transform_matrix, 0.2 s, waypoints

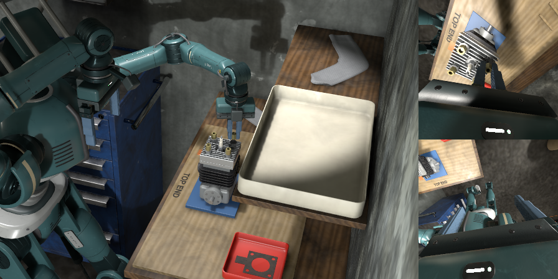R 311 -166 527, 0 0 -100, 0 -100 0, 110. L 503 286 232, 1 -1 -100, 93 36 1, 13. Base. Camera 799 -1071 1240, -21 77 -60, 96 29 3
right matrix: 1.000 0.000 0.000 0.311 0.000 -1.000 0.000 -0.166 0.000 0.000 -1.000 0.527; gripper: 0.110
left matrix: -0.360 0.933 0.009 0.503 0.933 0.360 -0.006 0.286 -0.009 0.006 -1.000 0.232; gripper: 0.013
base: 0.000 0.000 0.000

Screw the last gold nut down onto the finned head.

left matrix: -0.360 0.933 0.009 0.503 0.933 0.360 -0.006 0.286 -0.008 0.006 -1.000 0.225; gripper: 0.000
